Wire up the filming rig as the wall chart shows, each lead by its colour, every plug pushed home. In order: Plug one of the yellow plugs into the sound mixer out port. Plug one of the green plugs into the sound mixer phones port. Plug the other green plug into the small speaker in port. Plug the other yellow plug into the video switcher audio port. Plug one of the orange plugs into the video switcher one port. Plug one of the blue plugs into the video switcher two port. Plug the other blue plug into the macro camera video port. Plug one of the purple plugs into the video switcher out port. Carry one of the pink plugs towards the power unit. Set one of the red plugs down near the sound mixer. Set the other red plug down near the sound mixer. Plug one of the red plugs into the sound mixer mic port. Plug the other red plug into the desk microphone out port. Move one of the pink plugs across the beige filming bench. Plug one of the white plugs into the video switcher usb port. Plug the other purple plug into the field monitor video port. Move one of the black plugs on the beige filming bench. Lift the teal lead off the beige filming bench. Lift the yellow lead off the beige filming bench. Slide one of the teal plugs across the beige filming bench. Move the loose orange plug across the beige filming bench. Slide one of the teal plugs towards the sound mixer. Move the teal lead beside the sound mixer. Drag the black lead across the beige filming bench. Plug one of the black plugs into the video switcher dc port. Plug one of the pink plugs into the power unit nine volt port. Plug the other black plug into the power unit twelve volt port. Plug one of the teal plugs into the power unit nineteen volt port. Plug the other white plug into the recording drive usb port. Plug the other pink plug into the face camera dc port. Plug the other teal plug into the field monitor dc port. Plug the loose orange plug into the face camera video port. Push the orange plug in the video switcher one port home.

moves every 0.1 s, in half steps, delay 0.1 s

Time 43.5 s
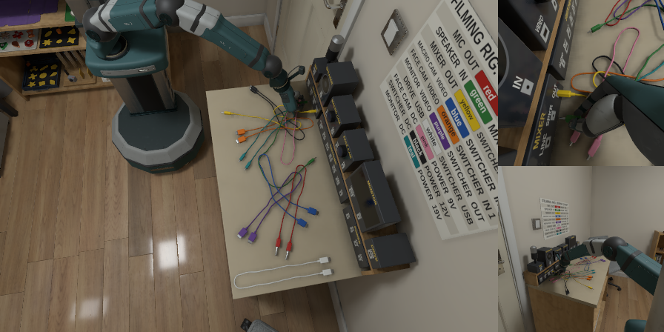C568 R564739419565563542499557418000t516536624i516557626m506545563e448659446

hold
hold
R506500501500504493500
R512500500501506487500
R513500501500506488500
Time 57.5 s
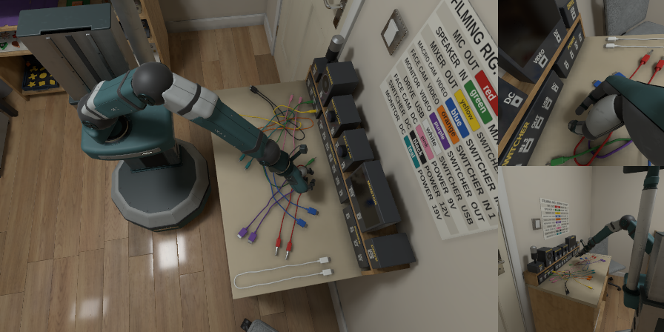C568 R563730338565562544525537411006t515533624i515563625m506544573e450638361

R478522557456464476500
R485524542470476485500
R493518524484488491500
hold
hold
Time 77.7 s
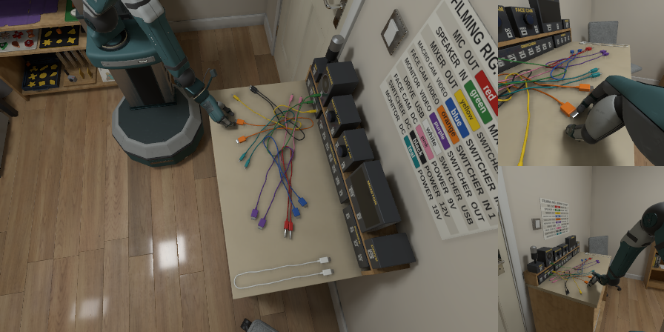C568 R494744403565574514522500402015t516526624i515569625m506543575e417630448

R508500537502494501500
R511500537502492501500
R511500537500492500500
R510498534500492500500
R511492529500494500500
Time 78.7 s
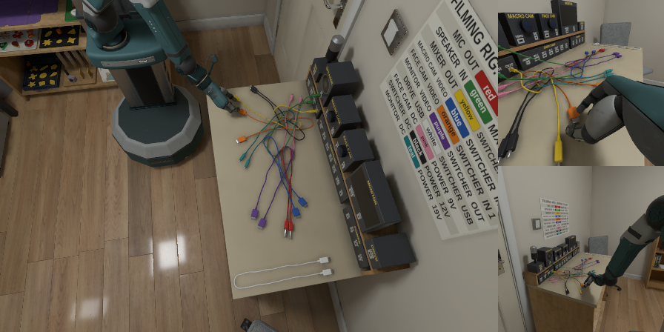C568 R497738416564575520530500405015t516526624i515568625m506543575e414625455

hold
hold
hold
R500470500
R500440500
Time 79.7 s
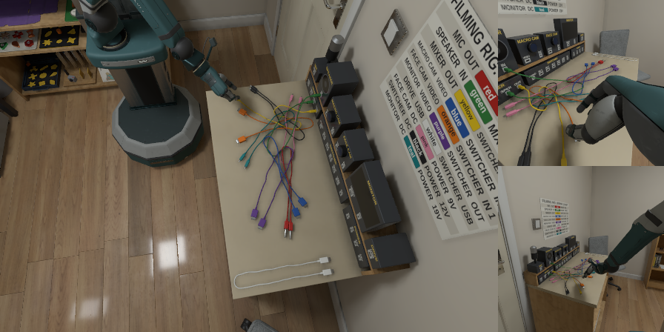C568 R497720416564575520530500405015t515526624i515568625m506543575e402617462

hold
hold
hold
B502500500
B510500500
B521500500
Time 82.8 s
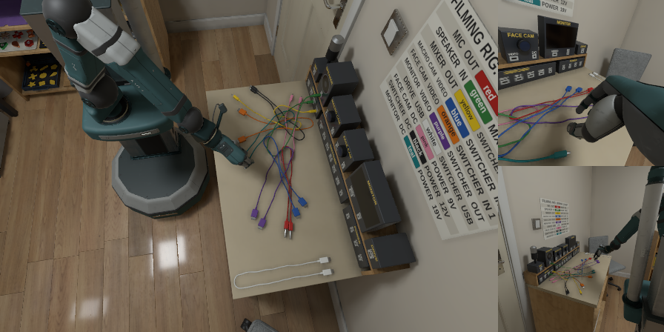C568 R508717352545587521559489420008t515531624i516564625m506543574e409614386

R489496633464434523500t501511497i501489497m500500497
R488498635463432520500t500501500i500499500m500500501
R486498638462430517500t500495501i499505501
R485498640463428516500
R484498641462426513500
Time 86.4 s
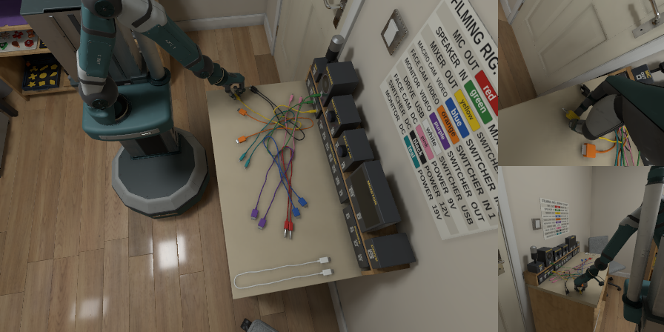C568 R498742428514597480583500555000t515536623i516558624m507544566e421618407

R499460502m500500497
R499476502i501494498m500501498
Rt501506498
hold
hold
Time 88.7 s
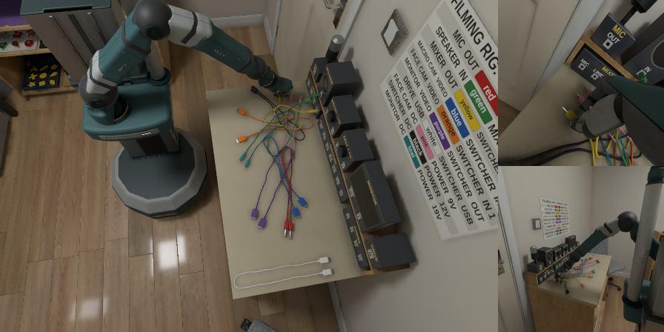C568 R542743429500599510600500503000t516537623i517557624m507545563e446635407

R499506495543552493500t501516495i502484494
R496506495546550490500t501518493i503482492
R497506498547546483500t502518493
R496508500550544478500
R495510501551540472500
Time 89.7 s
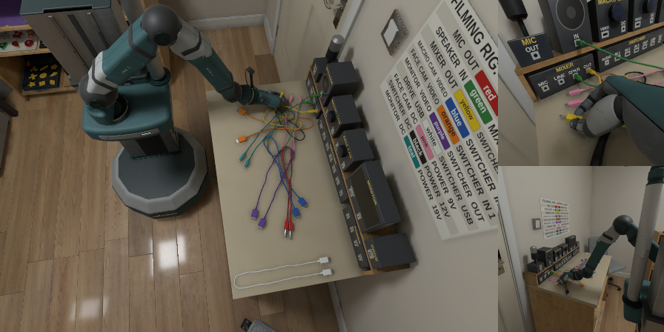C568 R543744430551558564578500437000t514538623i516557624m507545562e450639407

hold
hold
hold
Rt503517494i503483494m500500501
Rt502510497i502489497m500500502
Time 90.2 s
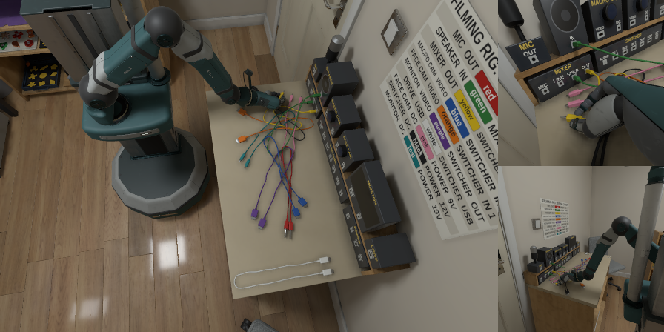C568 R543744430553554565577500437000t514537623i516557624m507545562e451640407

Rt501501500i500498500m500499506
Rt501496501i500502500m499499507
Rt500496501i499503500m499499507
Rt500496500m499500505
Rm500500505
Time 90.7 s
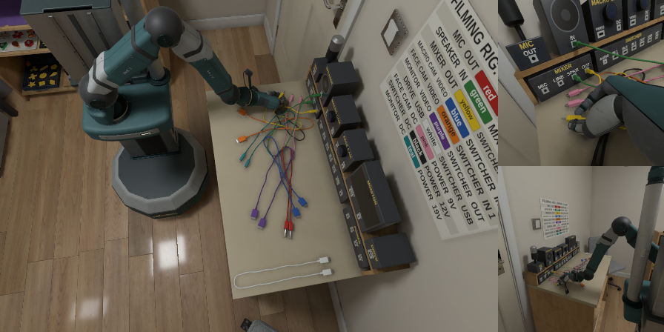C568 R543744430553555565577500437003t516534624i516560625m506543570e451641407

Rm500501506
Ri500499500m500501506
hold
Rt499500500m500501502
Rt500501500
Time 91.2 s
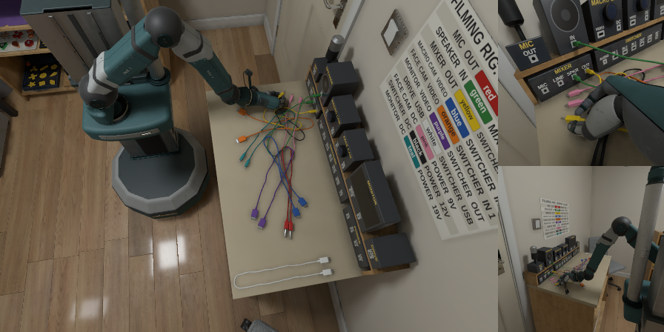C568 R543744430553555565577500437005t516532624i515561625m506544578e451641407

Ri500498500m500500499
Rt500504500i501495500m500500497
hold
Rt500504500i501495500m500500498
Rt500506498i501492497m500500498
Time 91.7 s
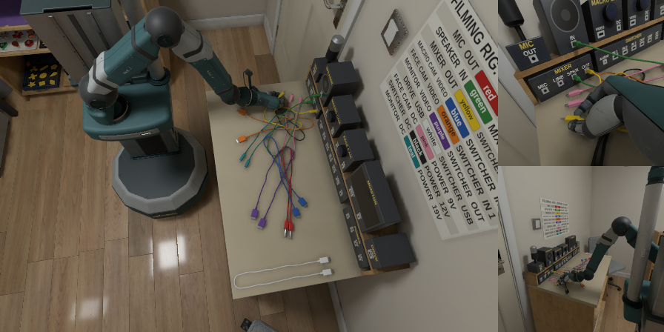C568 R543744430553555565577500437002t516534624i516558626m506544575e451641407

Rt501516494i503483493m500500497
Rt502525490i504475488m500500497
Rt502526490i504475489m500500497
Rt502521492i503480491m500500497
Rt502518494i502483493m500500497
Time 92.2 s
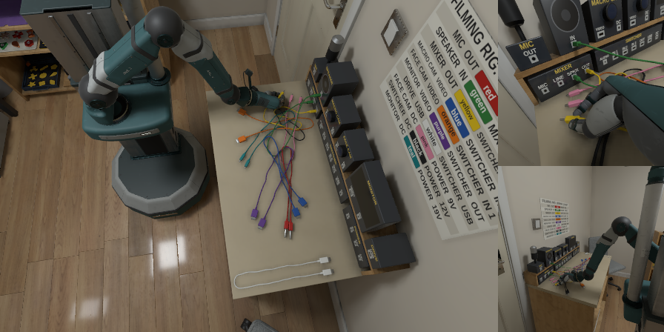C568 R543744430553555565577500437000t515536624i517555626m506544571e451640407

R500500500m500500497
R497486498m500500497
R491466495m500500497
R486448492500502500500t502513496i499486495m500500497
R479444492t503511497i498488496m500500497
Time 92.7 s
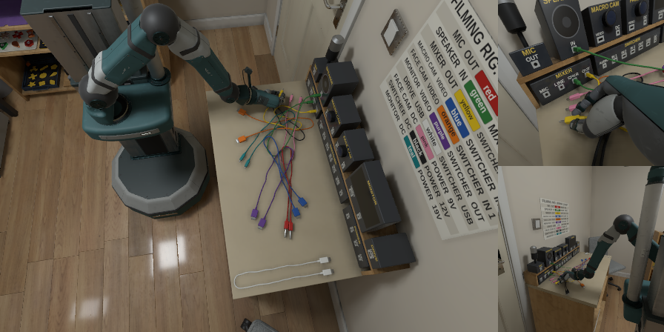C568 R542740430553555565577500436000t513536624i520555626m506544566e449638406

R474438494m500501498
R466430494m500501498
R466432494i502488495
R473444496t503514495i503486494
R485466498t503516495i503485494
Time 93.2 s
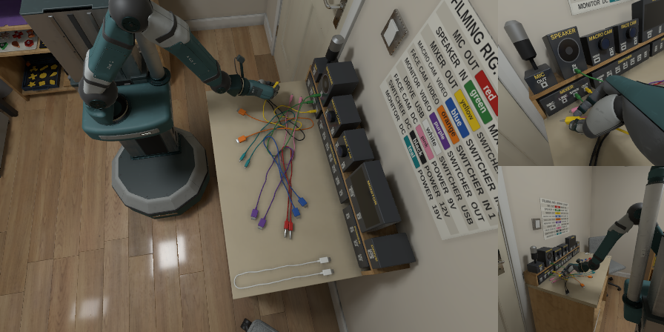C568 R534723428554554564577500436000t514535625i516555626m506545563e435626404

R493486500t502513496i502488496
Rt502512496
hold
hold
R501500482500504500500
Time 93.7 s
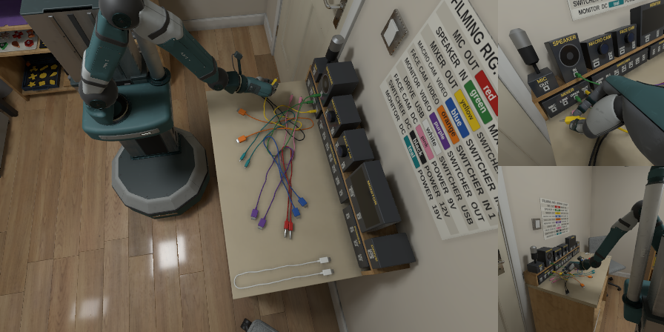C568 R533720427554555564577500436000t513535624i517556626m506545563e431623403

R505502456500508500500
R507504425500514500500
R509508401500520500500
R511508386500522500500i501487495
R511508382500524500500
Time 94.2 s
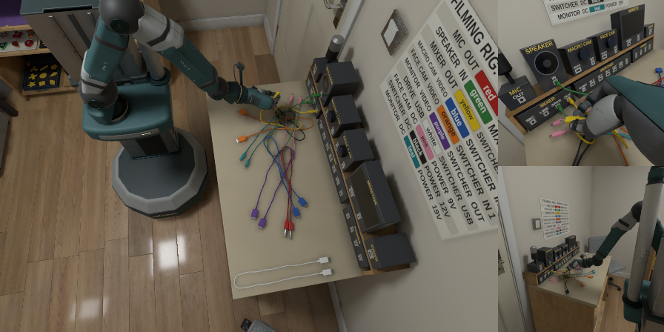C568 R535722411561555558569500428000t513535624i517556626m506545563e431623399

R511508379500524500500t502515495i502485494
R510508376500524500500t503518494i503483493
R511508379498522499500t503521492i504480491
R509508382498522499500t503523491i504478490
R507508400500518500500t504525490i505476489
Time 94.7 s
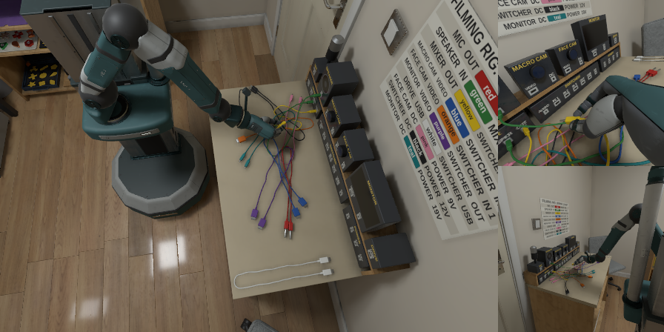C568 R539724380571554545553500415000t513535624i516555626m506545562e434625390

R504504426500514500500
R501502454i504477489
Rt503518494i503484493
Rt503512497i502489496
R499500497500500500500t503512496
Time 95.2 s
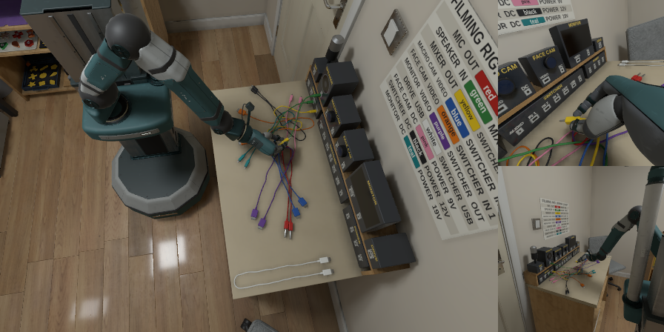C568 R540725367574554539546500411000t513535624i517555626m506545562e436627384

hold
Rt502513496
hold
hold
B493500500
B481500500
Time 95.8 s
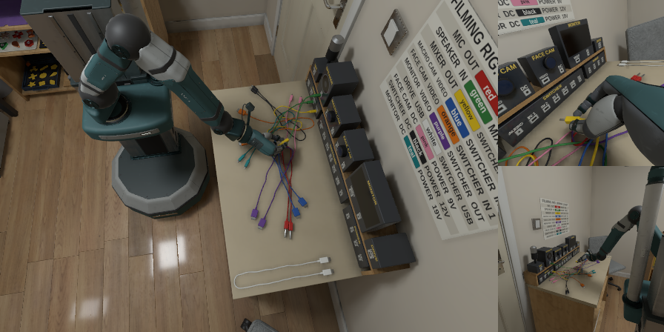C568 R540725367575554539546500411000t513535624i516555626m506545562e436627384

B467500500
B456500500
B446500500
B439500500
B435500500
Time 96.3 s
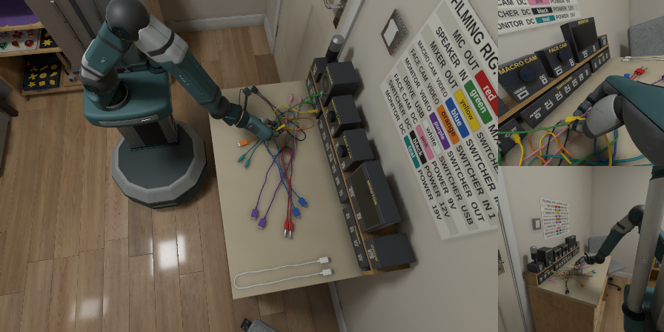C568 R537725384574554539546500411000t513535624i516555626m506545562e433627402

B435500500
B437500501
B443500501
B451500500
B463500500
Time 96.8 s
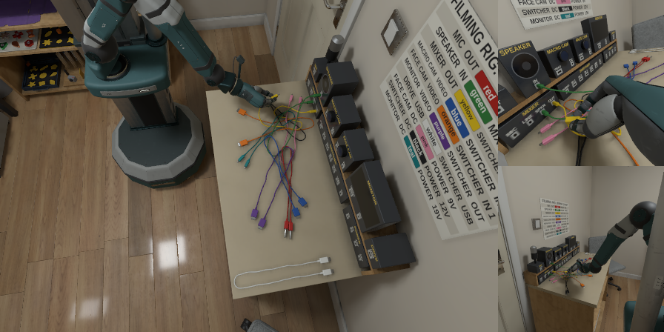C568 R532725417574555539546500411000t513535624i516555626m506545562e428627434

B476500500
hold
hold
hold
hold
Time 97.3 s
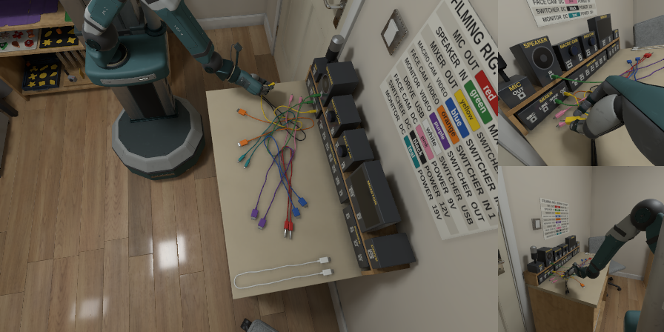C568 R530725427574554539546500411000t512535624i516555626m506545562e426627445

hold
R515500474511508504500
R532498445524518510500
R548498417536528514500t503514496i502487495
R557498399541534517500t503516495i502485494
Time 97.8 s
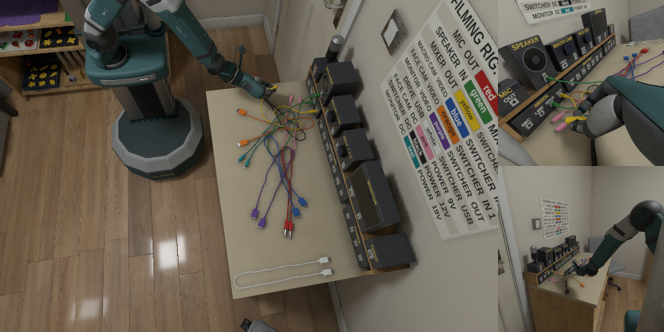C568 R533725423575554538540509409000t512535624i516555626m506545562e427628443

R563498389544538519500t503519493i503482492
R564498387544540519500t504521492i504480491
R566502391541540517500t504523491i504478490
R569510401536536514500t505526490i505476489
R575536439523522509500
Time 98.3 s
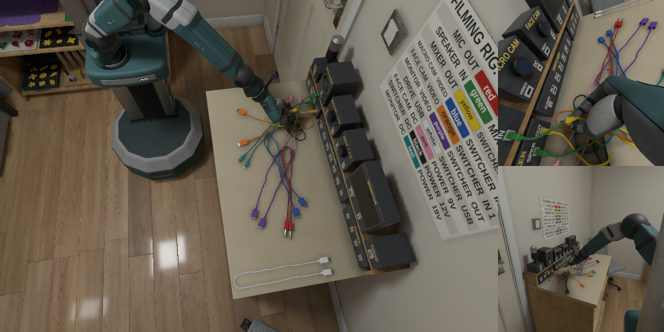C568 R551724396579552533505548412000t512536624i516555625m506545562e436639434

R577562475511508504500t506525490
R558568497i505476488
R532556500500498500500
R512530500
Rt505518494i503483493
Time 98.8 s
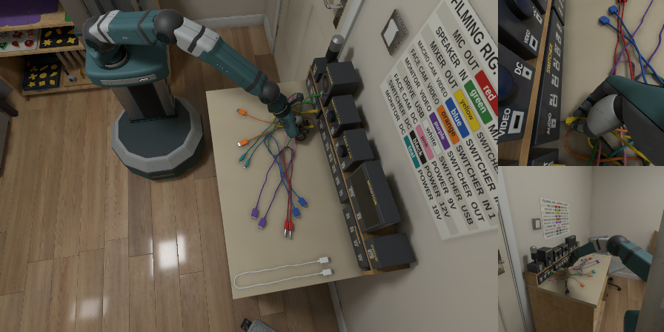C568 R567737389579553532494557418000t511536624i516555625m506545562e449661428

R500500500499500497500t505512496i502489496
hold
Rt504512496
hold
hold
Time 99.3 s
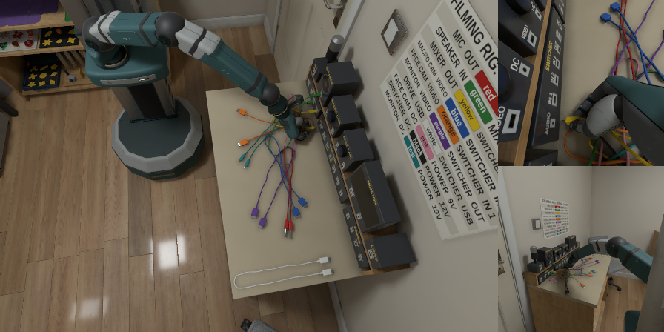C568 R567739389579552531495557418000t513535624i516555626m506545562e449662428

R503502502500500496500
R509502505499502490500
R509502508500502488500
R509500508500504488500
R511500504501502491500
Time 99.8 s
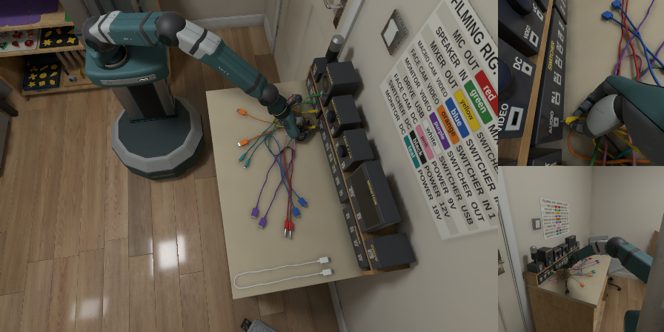C568 R569739390583547530497557418000t513535624i516555626m506545562e450662429

R511500502
R511500502
R509498501
R506500501
hold
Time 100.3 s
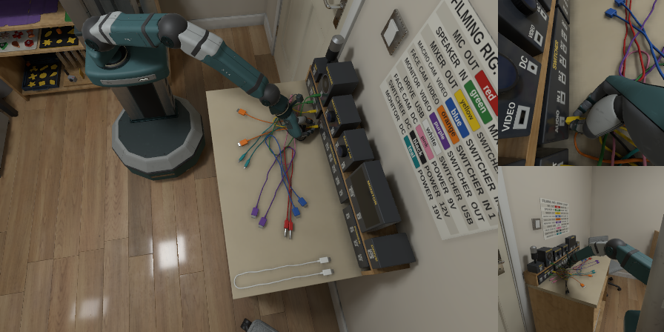C568 R571739391584545530499557418000t513535624i516555626m506545562e451664429

hold
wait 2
R506500501t502515495i502487495
R512500503500498500500t502516495i502486495
R516500505t503517494i503484494
R519500507500498500500t504520493i503481492
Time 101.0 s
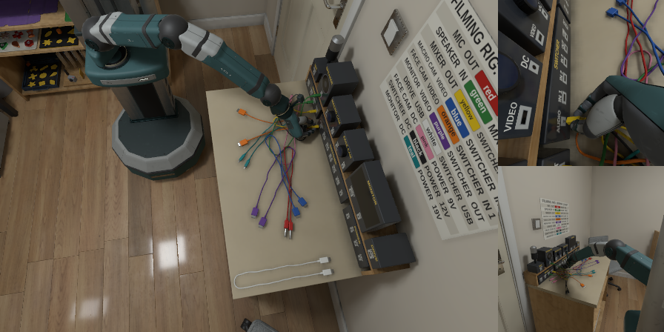C568 R572739391584545530499557418000t512535624i516555626m506545562e451665429

R519500507t505522492i504477490
R519500507t507524490i504474487
R517500507t508527489i506472486
R510500506t508529487i506469484
Rt509529487
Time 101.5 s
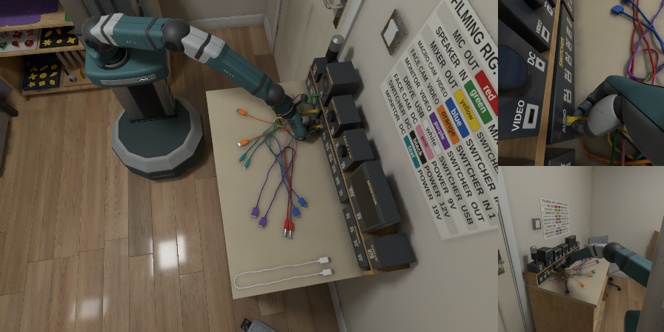C568 R575739391584545531499557418000t510537623i516556626m506545562e453669429

Ri506470484
Rt507522491i504477489
R507500504t502508498i501492497
R505500503t500499500i500501500
R503500502t500496500i499502500
R499498502500500500500t500494500i499504499
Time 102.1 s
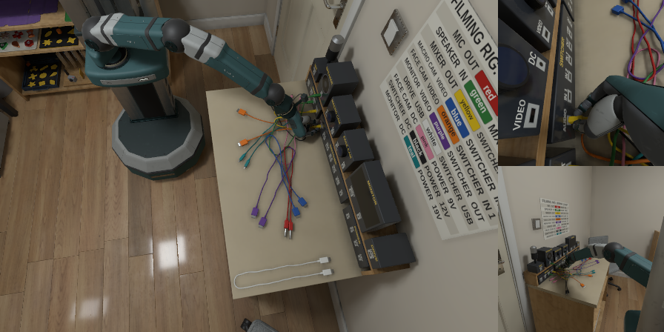C568 R575739391584545531499557418000t509537623i516558626m506545562e453669429

R491492499t504491501i499507499m500499505
R482486499t504495501i499507499m500499504
R475478495500502500500t504498501m500499508
R466476494t503500500i500501500
R459470495500504500500t502500500i500498500m500501504
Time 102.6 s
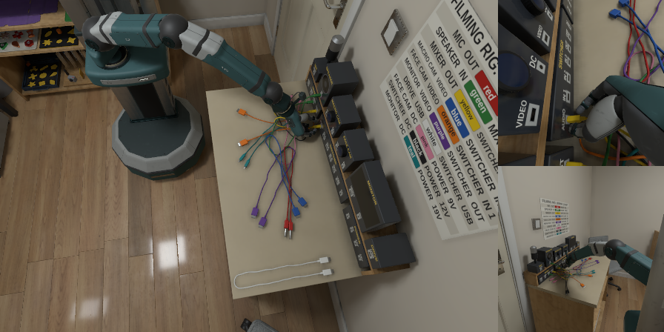C568 R572736391584545530499557418011t513529624i515566625m506543567e451664430

R453470498m500500502
R452470500m500500502
R456474500500502500500m500500502
R474484501m500500502
hold
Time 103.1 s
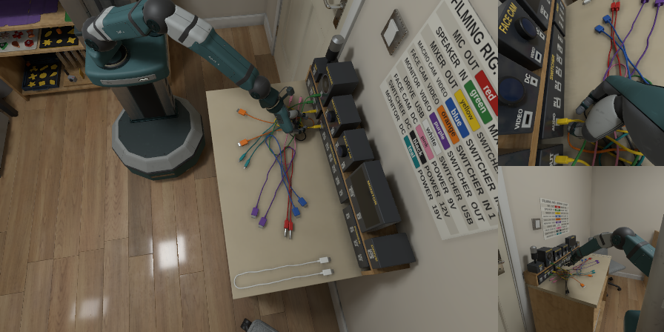C568 R561729390585545528497557418010t515529624i515565625m507543573e443650430

R500500500
hold
R497498498
R477490496502502501500
R453480493502504501500
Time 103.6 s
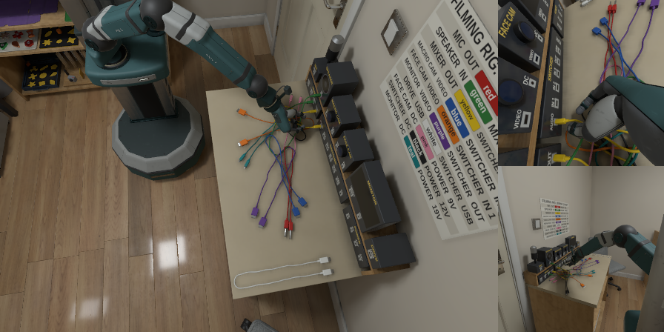C568 R559728390585545528497557418009t515529624i515564625m507543574e442648431

R427470490500506500500
R416468490500506500500
R424472491500506500500
R447480492
R473490496501502503500
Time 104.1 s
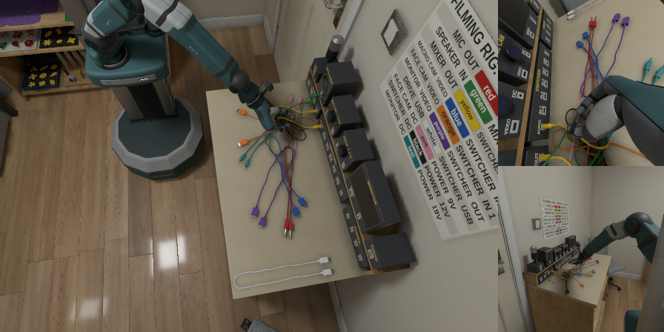C568 R543721387586545523493557418009t515529624i515564625m507543574e431635432

hold
hold
R500500500500500500500
hold
B506500500
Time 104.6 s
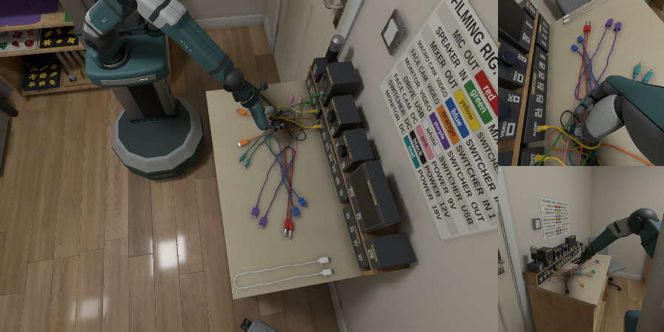C568 R539720387586545523491557419009t515529624i515564625m507543574e429633432

B517500500
B529500500
B541500500
B550500500
B558500500
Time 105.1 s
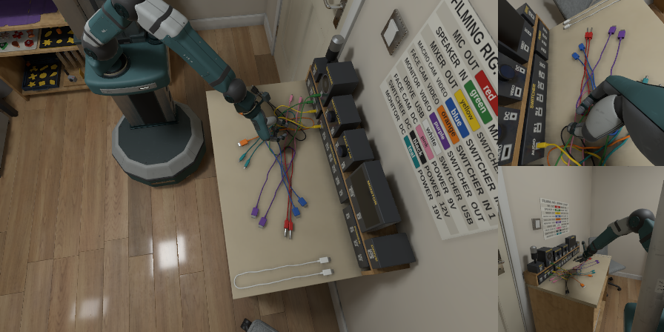C568 R541720374586545523491557419009t515529624i515564625m507543574e431633422

B564500499
B568500500
B568500500
B567500500
B563500499
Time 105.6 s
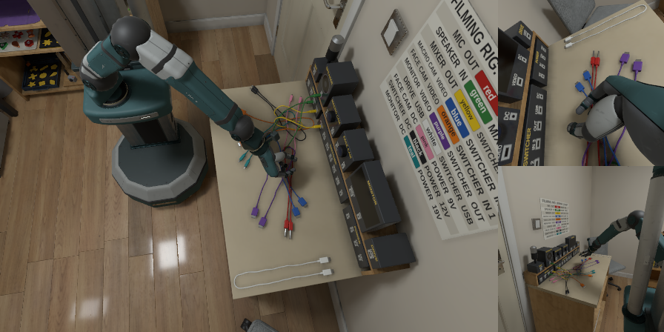C568 R547720340586545523491557419009t515529624i515564625m507543574e436633389

B557500500
B549500500
B539500500
B527500500
B515500500
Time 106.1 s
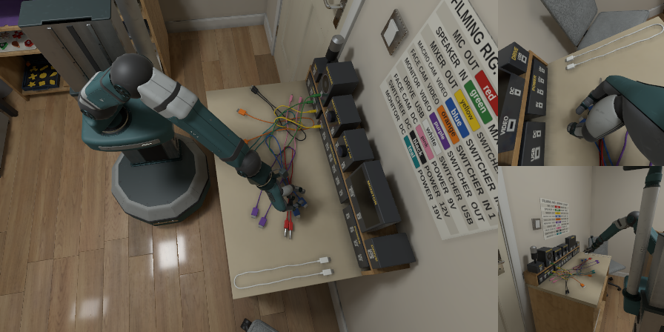C568 R551720314586545523491558419009t515529624i515564625m507543574e440633361

hold
hold
hold
R488492525487484506500t500495500i500504500 B500500500
R475486555474466513500
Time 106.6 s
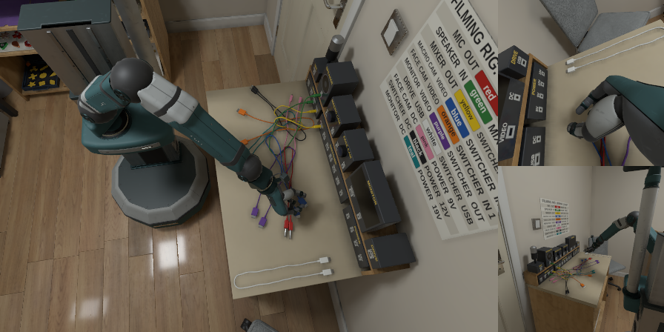C568 R551720312586546523492557418010t515529624i515564625m507543574e441633358

R461478586459448518500
R454480607452434523500
R449484619446426524500i500501500
R451488624446424522500
R452492625445422519500
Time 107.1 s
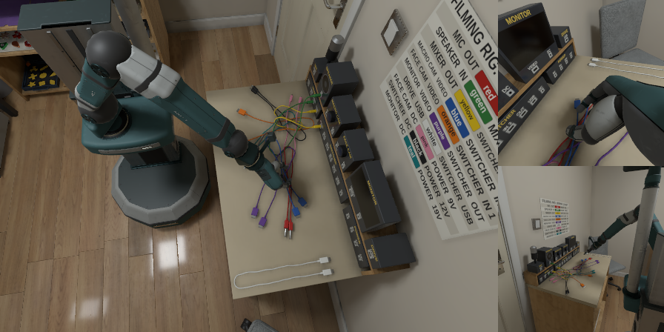C568 R538717337558572538533522408016t515525624i515568625m507543574e431623367

R453494628445420519500
R453494628446420517500
R453496628445420514500
R453496628447418511500
R453498628447418508500
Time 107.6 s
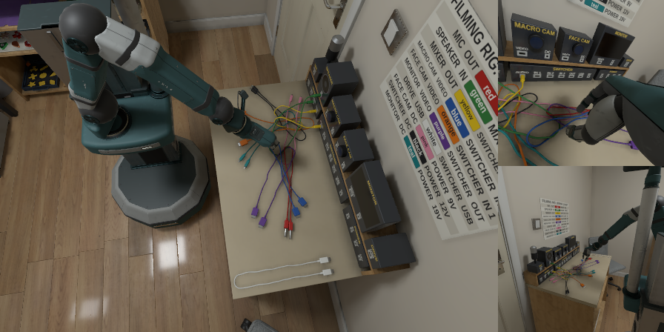C568 R524717367522595523586492449017t515525624i515569625m507543574e419616377

R451498627448418506500
R450500626450418503500
R448508625451416501500
R446522624450416498500
R446548619452418495500
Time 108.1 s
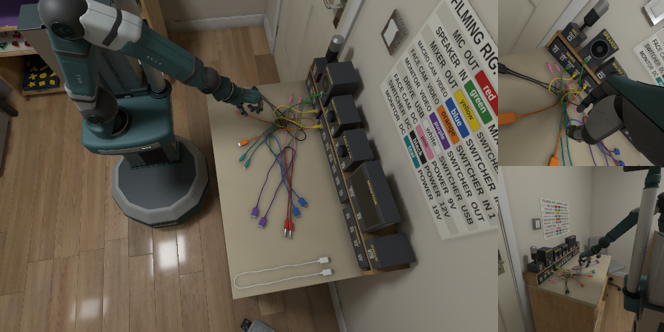C568 R511717395515598488596488525017t515525624i515569625m507543574e409613384

R449566611457424494500
R459566590466438494500
R469550565475456495500
R481528540489476496500
hold
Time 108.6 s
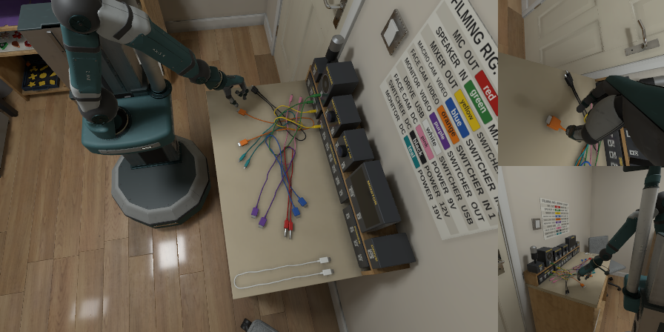C568 R501731415532590470568500573017t515525624i515569625m507543574e413614390

hold
hold
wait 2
R499500502
hold
hold
